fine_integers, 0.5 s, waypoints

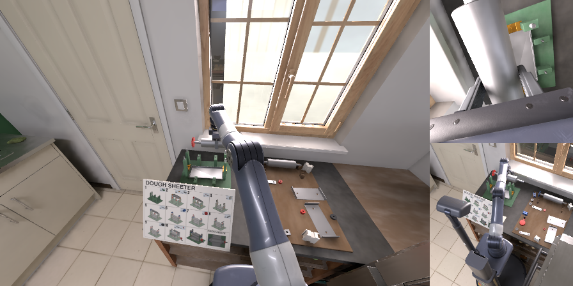R 708 221 265, 14 1 -99, -99 -4 -14, 56. Base. Camera 29 164 798, 78 8 -62, 10 -99 0
70794,22139,26519,-21894,21074,-1403,5560,0,0,0

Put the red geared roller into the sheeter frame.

66982,29785,23519,-21330,21670,-1387,4526,-3,5,1
